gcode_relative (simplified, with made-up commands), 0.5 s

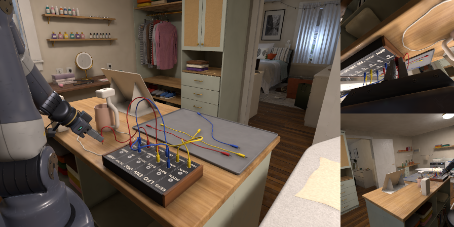R 322 142 114, 65 -11 -75, 23 97 5, 11. Base. Camera -20 -544 470, 69 64 -34, 68 -74 -1

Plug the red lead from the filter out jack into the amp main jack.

G91 G1 X47.4 Y-47.9 Z-15.7 A-2.3 B-0.2 C2.1 S0.0
